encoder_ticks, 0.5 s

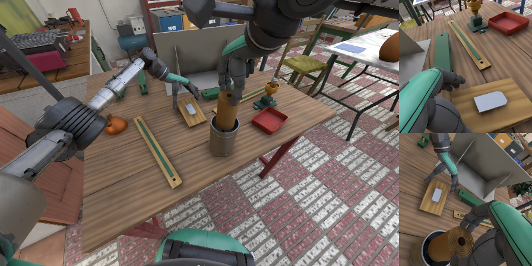R joints 115 38 -81 120 -103 84 -117, 451 -13 234, -1 -2 -100, 94 34 -1, 47, tips 16 15 125, 23 77 125, 7 76 126, -10 42 56, -22 42 51. L joints 78 25 -49 43 95 -81 -37, 641 154 49, -32 -24 -92, -60 80 0, 96, tips 15 12 123, 21 -106 124, 4 -106 125, -13 -107 122, -28 -104 102. Torso joints 203. Base. Head 9 40. Camera 159 13 425, 63 11 -77, 15 -99 -3
3360,2478,1125,3408,873,3002,721,47,16,15,125,23,77,125,7,76,126,-10,42,56,-22,42,51,2939,2327,1487,2533,3125,1124,1625,96,15,12,123,21,-106,124,4,-106,125,-13,-107,122,-28,-104,102,203,0,0,2048,2146,2505

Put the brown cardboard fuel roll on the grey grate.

3291,2493,1064,3456,769,2952,765,32,16,27,123,23,71,125,6,71,124,-10,42,56,-21,42,51,2931,2323,1475,2517,3134,1140,1605,96,15,12,123,21,-106,124,4,-106,125,-13,-107,122,-28,-104,102,203,0,0,2048,2146,2503
